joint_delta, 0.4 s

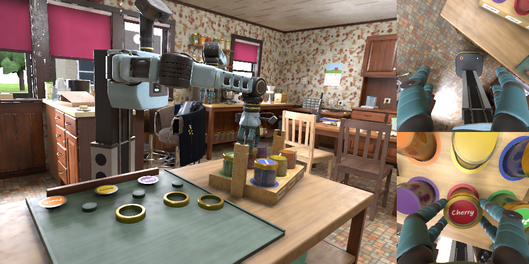R joints 89 31 -95 84 -90 84 -27, 526 -130 112, 0 0 -100, -18 -98 0, 53, tips 19 -34 130, 19 35 131, -19 36 131, -19 -35 131. L joints 104 43 -81 129 -70 98 -1, 319 103 259, 0 0 -100, 0 -100 0, 112, tips 19 66 131, 19 -66 131, -19 -66 131, -19 66 131. Torso joints 742. Base. Camera 587 -1066 340, -25 95 -19, 96 27 5

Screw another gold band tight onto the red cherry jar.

R486494498490489492832484t499534488i500450476m500449476r500550476 L499499499494499501496500 B500500500
